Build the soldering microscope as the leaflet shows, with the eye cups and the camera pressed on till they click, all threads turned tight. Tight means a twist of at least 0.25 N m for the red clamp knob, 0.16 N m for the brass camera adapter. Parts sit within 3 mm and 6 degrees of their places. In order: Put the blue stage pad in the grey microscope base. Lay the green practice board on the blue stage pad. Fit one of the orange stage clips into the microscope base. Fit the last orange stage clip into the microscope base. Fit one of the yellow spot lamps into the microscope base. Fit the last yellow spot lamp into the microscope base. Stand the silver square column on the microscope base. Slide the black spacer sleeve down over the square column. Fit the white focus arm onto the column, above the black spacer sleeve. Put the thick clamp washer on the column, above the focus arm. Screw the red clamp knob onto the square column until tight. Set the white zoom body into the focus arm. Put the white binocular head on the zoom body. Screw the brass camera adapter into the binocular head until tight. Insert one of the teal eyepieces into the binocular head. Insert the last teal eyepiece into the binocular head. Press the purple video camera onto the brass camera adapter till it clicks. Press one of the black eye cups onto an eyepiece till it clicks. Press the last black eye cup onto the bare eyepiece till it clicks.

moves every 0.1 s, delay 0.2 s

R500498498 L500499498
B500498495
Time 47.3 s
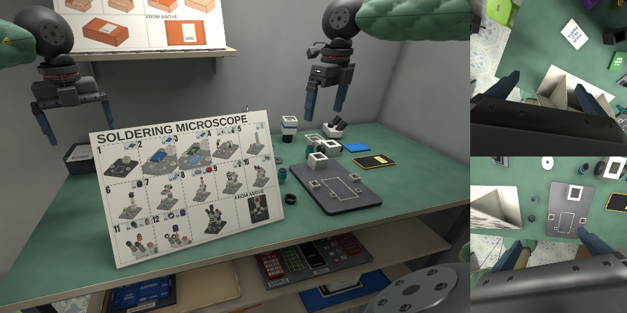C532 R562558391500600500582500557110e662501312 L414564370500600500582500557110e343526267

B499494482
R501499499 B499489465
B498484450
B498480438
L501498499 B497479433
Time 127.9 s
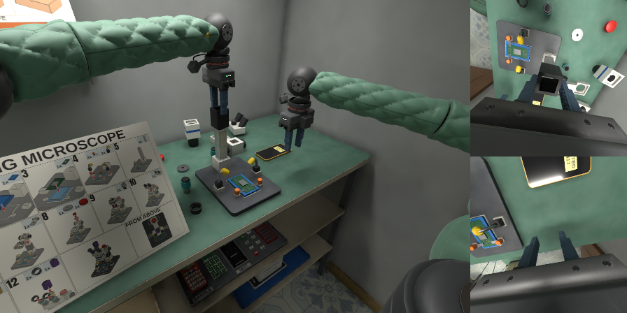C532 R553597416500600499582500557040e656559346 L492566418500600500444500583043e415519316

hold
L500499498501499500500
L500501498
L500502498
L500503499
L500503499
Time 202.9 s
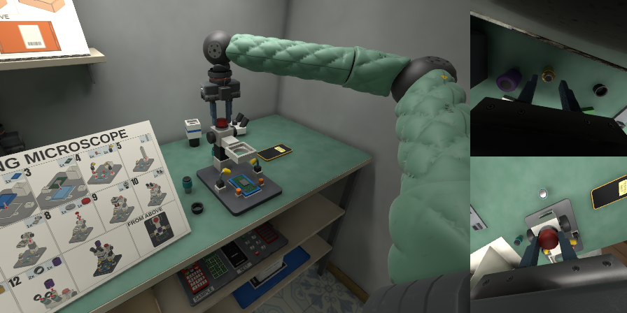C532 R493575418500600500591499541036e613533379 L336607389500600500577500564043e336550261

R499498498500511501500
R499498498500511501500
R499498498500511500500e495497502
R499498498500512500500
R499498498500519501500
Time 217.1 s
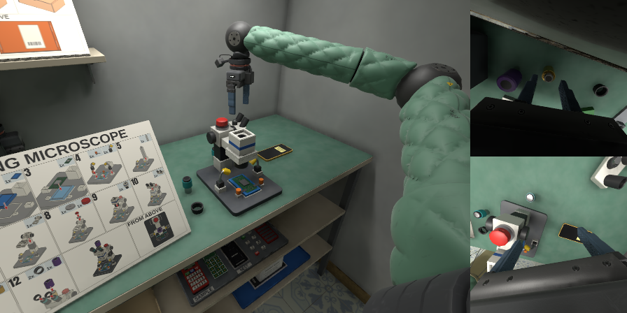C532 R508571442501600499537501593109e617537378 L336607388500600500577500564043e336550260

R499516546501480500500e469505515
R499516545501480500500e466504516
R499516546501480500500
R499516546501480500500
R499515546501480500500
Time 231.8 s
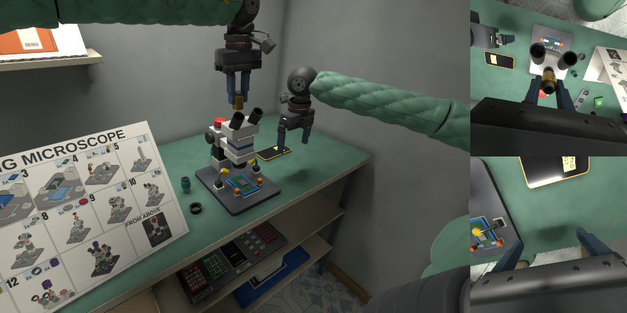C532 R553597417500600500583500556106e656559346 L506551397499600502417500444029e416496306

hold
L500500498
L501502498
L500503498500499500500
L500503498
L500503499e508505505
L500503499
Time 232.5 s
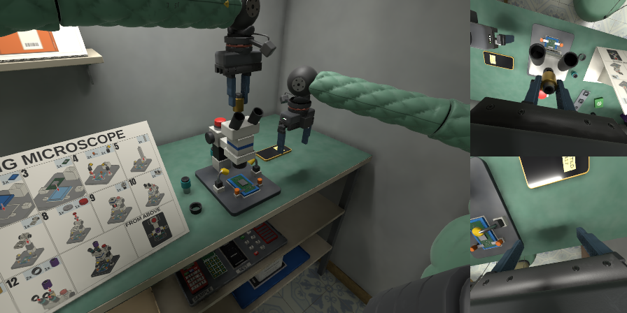C532 R553597417500600500583500556106e656559346 L506553397499600501418500443029e416496306

L500502498
L499503498
L499503498
L499503499
L500498498
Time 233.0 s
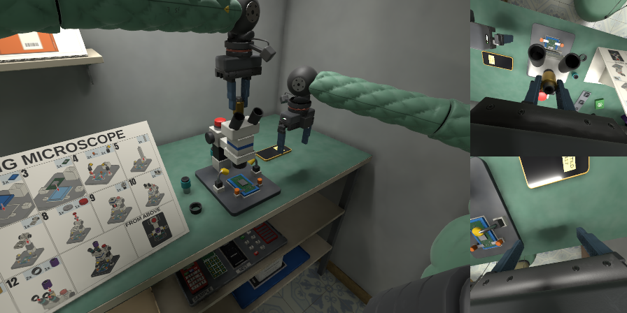C532 R553597417500600500583500556106e656559346 L506555397499600502418500443029e416496306

hold
hold
hold
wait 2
L499498498500502500500
L499499498500510500500
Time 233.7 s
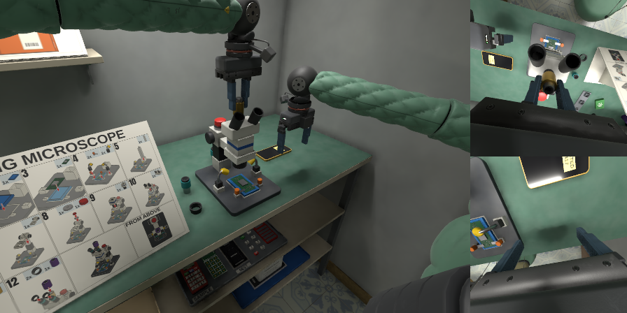C532 R553597417500600500583500556106e656559346 L506555397499600502418500443029e416496306

L499500498500520500500
L499500498499529501500
L500500499499535501500
L500500499499539501500
L499500498499539501500
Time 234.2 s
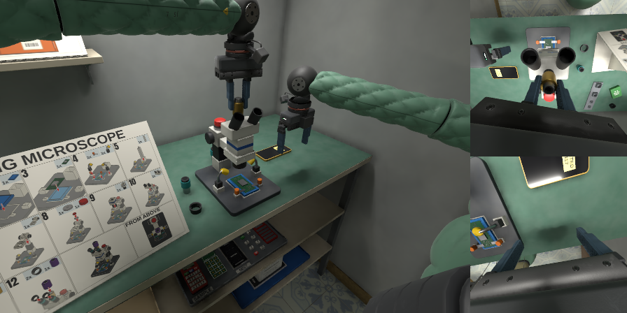C532 R553597417500600500583500556106e656559346 L506555397499600502404499473029e414499307

L499500498500539501500
L499500498500538501500
L499500498499539501500
L499500499499538501500
L499500499499529500500
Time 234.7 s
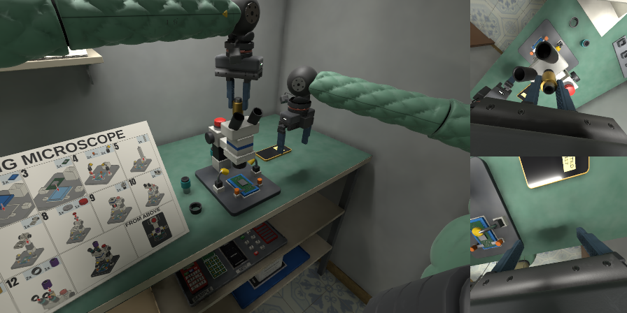C532 R553597417500600500583500556106e656559346 L506555397499600502409498542029e412506310

L499500498500519500500
L499500498500514501500
L499500498500513501500
L499500499500512500500
L499500499500513500500
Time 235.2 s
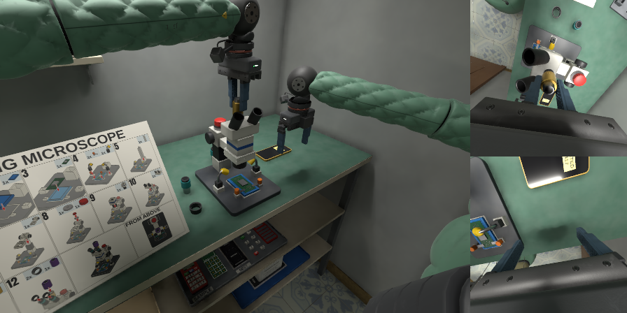C532 R553597417500600500583500556106e656559346 L506555397499600502434498575029e411510312

L499500498500513501500
L499500498500513501500
L499500499500521500500
L499500499499531500500
L499500499499537501500
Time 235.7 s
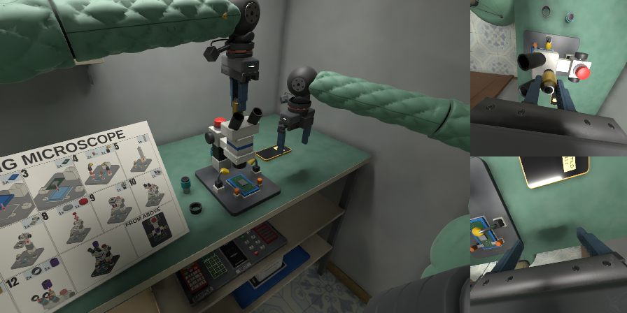C532 R553597417500600500583500556106e656559346 L506555397499600502452498588029e411512312

L499500498500538501500
L499500498500539501500
L499500499500538501500
L499499499500539501500
L499500499500539501500
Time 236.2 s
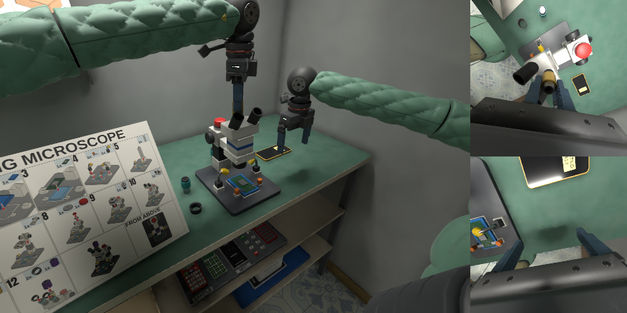C532 R553597417500600500583500556106e656559346 L506555397499600502520499598029e410517314

L499500499500538501500
L499500499500539501500
L499500499500539501500
L499500499500539501500
L500500499500539501500
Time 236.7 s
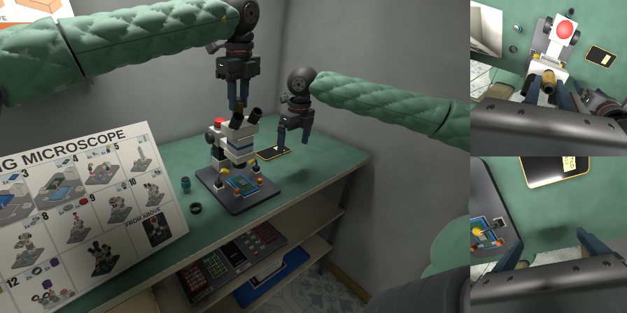C532 R553597417500600500583500556106e656559346 L506555397499600502578500562029e410522316

L500500499500538501500
L500500499500539501500
L499500499500539501500
L500500499500531501500
L500500499500520501500
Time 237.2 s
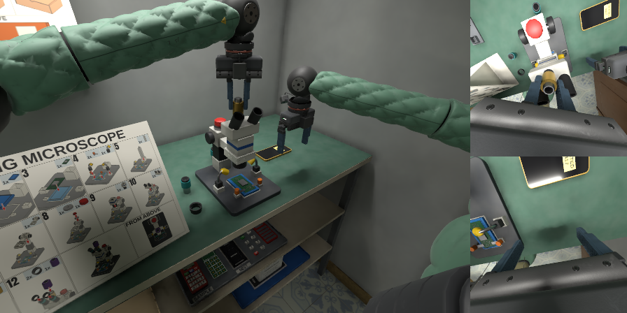C532 R553597417500600500583500556106e656559346 L506555397499600502600501496029e410525317

L500500499500513501500
L500500499500511500500
L500500499500511500500
L500500499500510500500
L500500499500507501500
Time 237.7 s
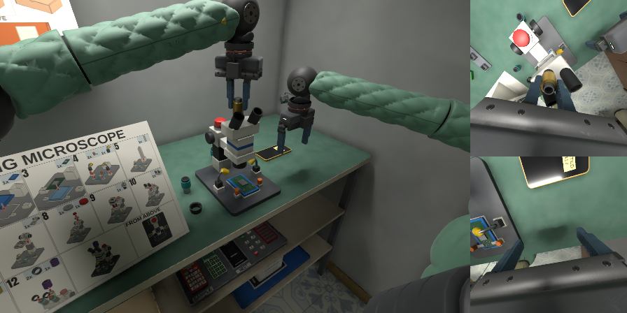C532 R553597417500600500583500556106e656559346 L506555397499600501593501464029e411527317

hold
hold
L500498498500500500500
hold
hold
hold
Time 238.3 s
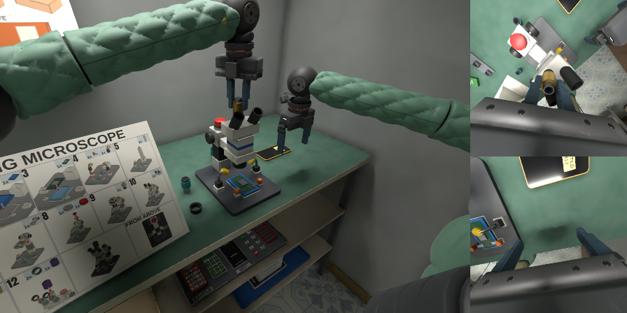C532 R553597417500600500583500556106e656559346 L506555397499600501590502456029e411527317

hold
L500499498500494500511e507492500
L499500498501485500500e505484497
L499500499501469500500
L499498499501455499500e507490499
L500498498500448498500
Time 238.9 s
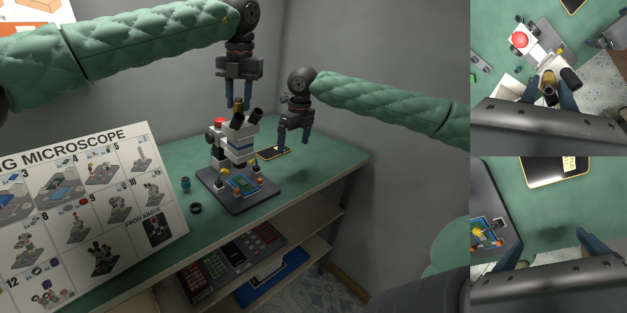C532 R553597417500600500583500556106e656559346 L506556397499600502594502466040e410523316

L500497498501447499500
L500498498501447499500
L500498498501446499500
L499498498501447499500
L500498499501446499500
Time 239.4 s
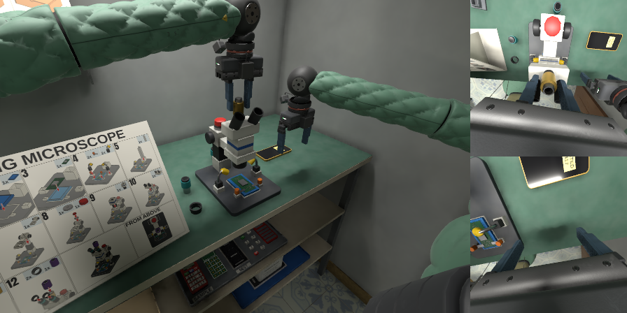C532 R553597417500600500583500556106e656559346 L506556397498600502585500553040e411516314

L499498499501446499500e510489499
L500498498501446499500
L500498498501447499500
L500498498501446499500
L499498498501446499500
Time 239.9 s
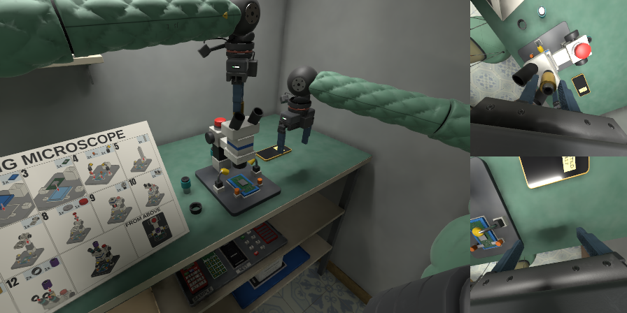C532 R553597417500600500583500556106e656559346 L506556397498600502514499599040e412509311

L499498498501448499500
L500499498501449499500e510496501
L500498498501447499500
L500498499501446499500
L500498499501447499500
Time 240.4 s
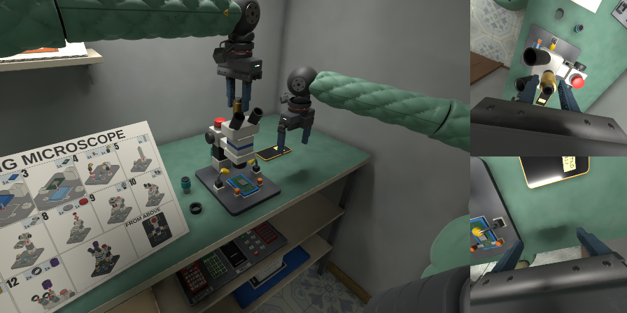C532 R553597417500600500583500556106e656559346 L506556397498600501421498561040e414502309

L499498498501452499500
L499498498501461499479
L499498498500488500500
L500499499500519500500
L500499499500539501500
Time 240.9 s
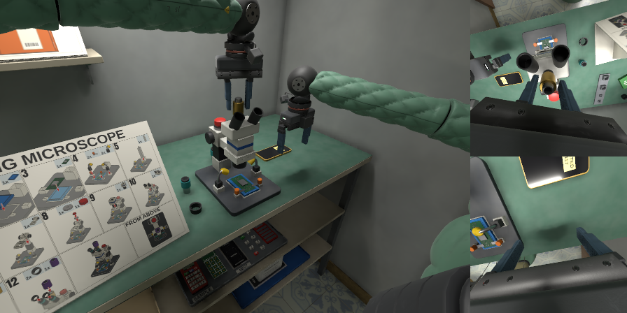C532 R553597417500600500583500556106e656559346 L506555397499600502403499476034e417494305

L500499499499548501500
L500499498499552500500e500523512
L500499498499550500500
L500499498500539500500
L500499498500526500500
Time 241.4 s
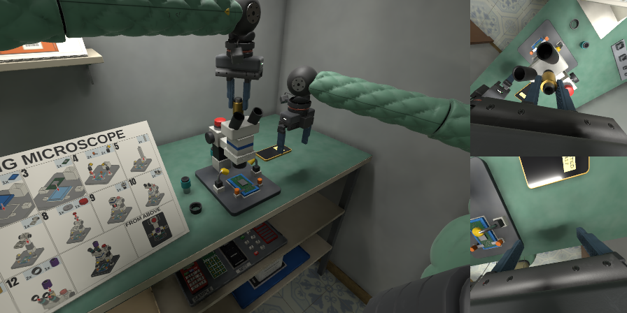C532 R553597417500600500583500556106e656559346 L506555397498600501408498540029e415501308

L500499498499519500500
L500499498499517500500
L500499498499517500500
L499499498499519500500
L499499498499530500500
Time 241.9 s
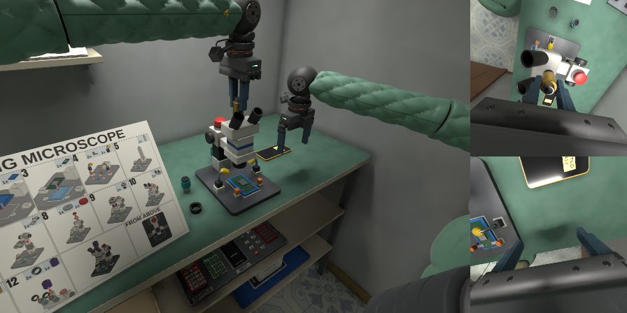C532 R553597417500600500583500556106e656559346 L506555397498600502440497580029e413505310

L500499498499543500500
L500499498499550501500
L500499498499551501500
L500499498499553501500e505518509
L500499498498553501500
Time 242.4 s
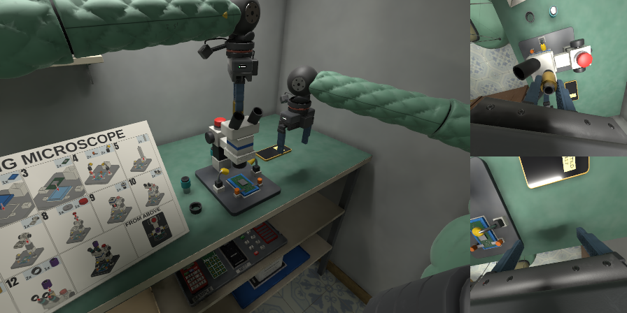C532 R553597417500600500583500556106e656559346 L506555397498600502498498600029e412511312

L500499498498551501500
L499499498499552501500
L499499498499553501500
L499499498498553501500
L500499498499551501500
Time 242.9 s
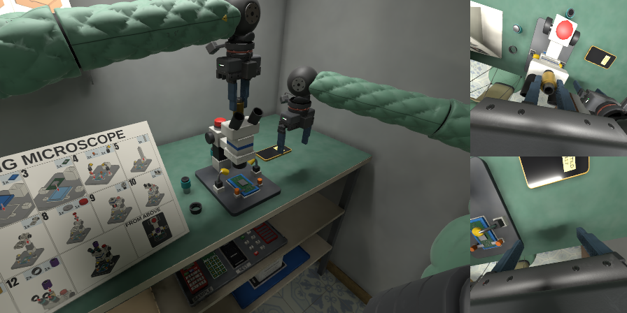C532 R553597417500600500583500556106e656559346 L506555397498600502580500560029e411518314

L500499498499550501500
L500499498499545501500
L500499498499535501500
L499499498499521501500
hold
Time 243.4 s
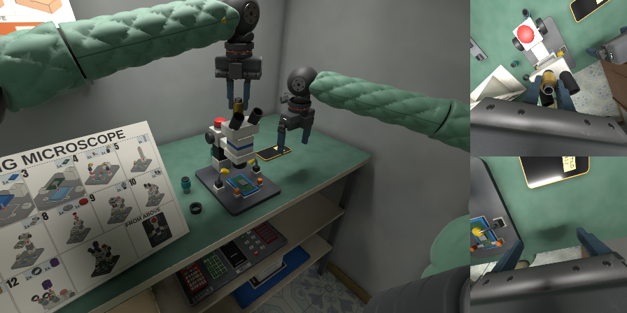C532 R553597417500600500583500556106e656559346 L506556397499600502598501481029e410524316

hold
hold
L500499498500494500512
L500499498500485500500
L499498498500469500500e508495501
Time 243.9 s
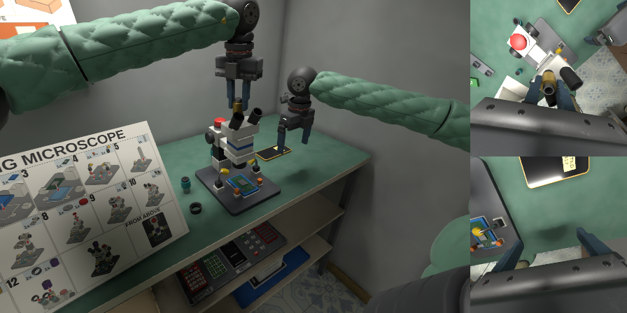C532 R553597417500600500583500556106e656559346 L506556397499600502590502456029e410525316

L500498498500455500500
L500497498501448499500
L500498498501446499500
L499498499501446499500
L499498499501446499500
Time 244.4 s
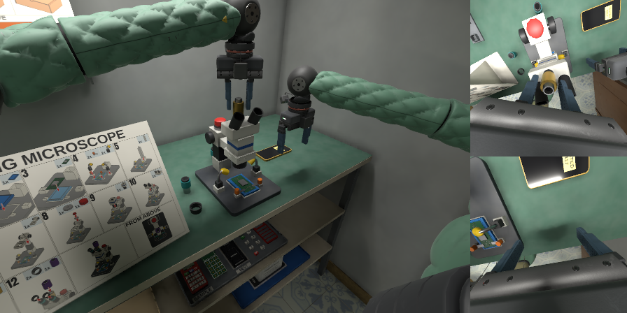C532 R553597417500600500583500556106e656559346 L506555397499600502599501516041e411521315

L500498498501446499500e508490499
L499498498501447499500
L500498498501446499500
L499499498501446499500
L500498498501447499500
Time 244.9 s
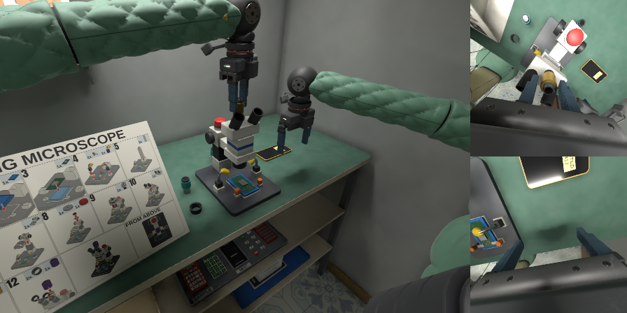C532 R553597417500600500583500556106e656559346 L506555397498600502542499591041e411514313

L500498499501447499500
L500498498501447499500e511489498
L500498498501446499500
L499498498501446499500
L499498499501446499500
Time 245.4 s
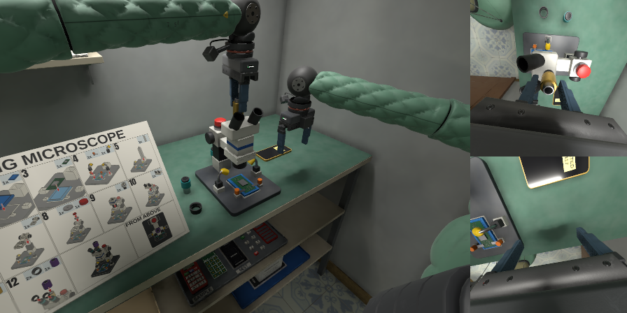C532 R553597417500600500583500556106e656559346 L506556397498600501457498590041e413507310

L500498499501446499500
L500498498501448499500e514486497
L500498498501452499500
L500498498501464499479
L499499498500492500500
